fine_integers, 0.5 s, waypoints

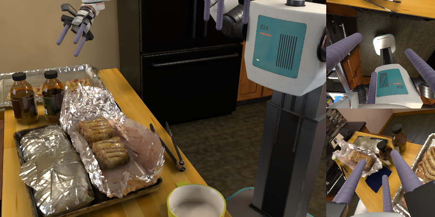R 671 -519 235, 72 47 -51, 65 -70 28, 70. L 435 -5 383, 0 0 -100, 0 -100 0, 116. Camera 1245 662 614, -59 -67 -45, -76 65 1
67057,-51903,23480,-23616,-11483,-14886,6962,43505,-501,38299,-31409,7,6,11600

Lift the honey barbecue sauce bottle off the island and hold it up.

72325,-51641,22079,-19090,-13968,-18280,6962,43515,-482,38293,-31413,5,3,11600
